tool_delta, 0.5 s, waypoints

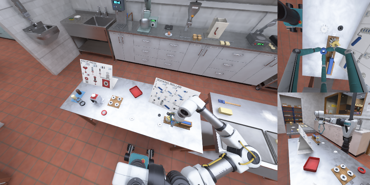R 287 803 229, 0 100 1, 62 -1 79, 21, tips 0 -18 198, 14 8 199, -14 8 199. Camera 952, 0 83 56, 100 0 0

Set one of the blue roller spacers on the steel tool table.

R468462606501500488485t500507499i489493496m511494496
